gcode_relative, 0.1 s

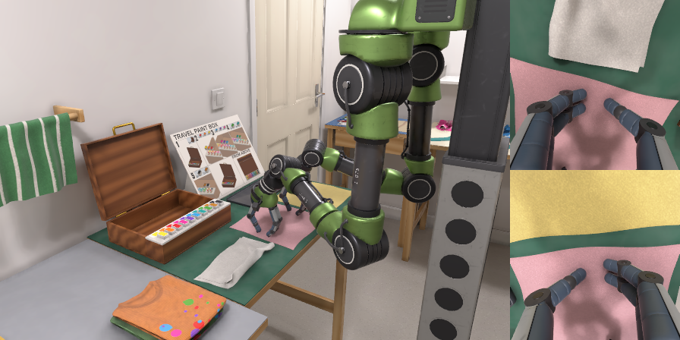R 429 -118 18, 0 0 -100, -100 5 0, 25, tips 0 -21 145, 12 20 146, -12 21 147. L 439 70 18, 0 0 -100, 99 11 0, 24, tips 0 21 145, 12 -20 147, -12 -20 146. Base. Camera -168 1040 640, 52 -78 -34, -84 -55 -2

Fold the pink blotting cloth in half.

T1 G91 G1 X-0.4 Y0.0 Z-1.0 A0.0 B0.0 C0.0 S24.5
T2 G91 G1 X-0.1 Y0.0 Z-1.4 A0.0 B0.0 C0.0 S25.1
